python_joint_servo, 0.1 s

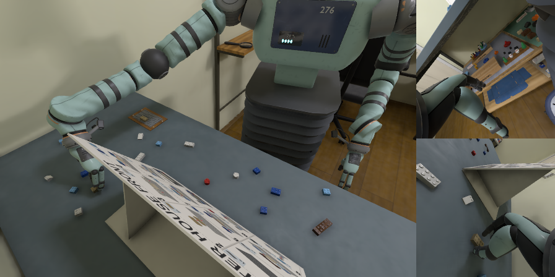R joints 48 46 -9 41 106 -85 -72, 606 -435 821, 26 -10 -96, 36 93 0, 16, tips 12 20 105, 12 59 106, 5 37 63. L joints -41 19 -17 119 2 -37 31, 174 250 641, 0 0 -100, -100 0 0, 81, tips 13 10 103, 18 -89 104, 3 -90 105. Torso joints 243. Base. Camera 777 -3 1286, -66 -31 -68, -40 92 -4
right.servo_j([0.841, 0.798, -0.162, 0.708, 1.849, -1.478, -1.252])
right.gripper.move(0.016)
right.move_thumb(0.012, 0.020, 0.105)
right.move_index(0.012, 0.059, 0.106)
right.move_middle(0.005, 0.037, 0.063)
left.servo_j([-0.718, 0.337, -0.288, 2.070, 0.031, -0.645, 0.544])
left.gripper.move(0.081)
left.move_thumb(0.013, 0.010, 0.103)
left.move_index(0.018, -0.089, 0.104)
left.move_middle(0.003, -0.090, 0.105)
torso.move(0.243)
base.move(0.000, 0.000, 0.000)

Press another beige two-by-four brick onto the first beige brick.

right.servo_j([0.858, 0.784, -0.162, 0.658, 1.841, -1.466, -1.290])
right.move_thumb(0.012, 0.020, 0.104)
right.move_middle(0.005, 0.037, 0.062)
